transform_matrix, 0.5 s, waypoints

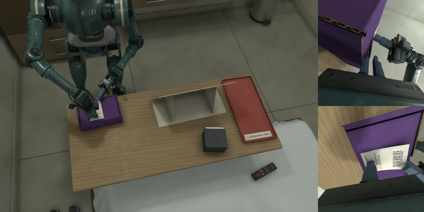R 545 28 887, -3 18 -98, -99 -17 0, 0. L 447 36 890, 82 -56 -12, 17 3 99, 12. Base. Camera 1316 237 2283, -50 9 -86, 11 99 4
right matrix: 0.165 -0.986 -0.035 0.545 -0.968 -0.168 0.184 0.028 -0.188 0.003 -0.982 0.887; gripper: 0.000
left matrix: 0.551 0.166 0.818 0.447 0.826 0.027 -0.562 0.036 -0.115 0.986 -0.122 0.890; gripper: 0.012
base: 0.000 0.000 0.000

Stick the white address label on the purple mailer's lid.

right matrix: 0.165 -0.986 -0.035 0.546 -0.969 -0.168 0.183 0.027 -0.186 0.004 -0.982 0.883
left matrix: 0.552 0.168 0.816 0.423 0.825 0.026 -0.564 0.043 -0.116 0.985 -0.124 0.895
